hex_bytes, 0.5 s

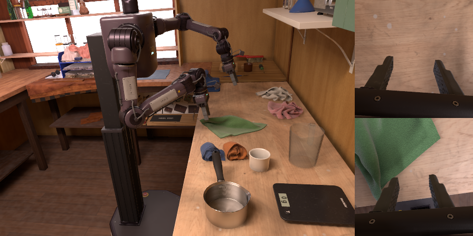R 107 538 1184, 20 98 -4, -22 0 -97, 45. L 308 472 1493, 33 94 -10, -28 0 -96, 61. Base. Camera 1514, -3 42 91, 100 7 0

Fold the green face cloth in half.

8E09AA82B7B37A59A9974800800800800800800715800800800
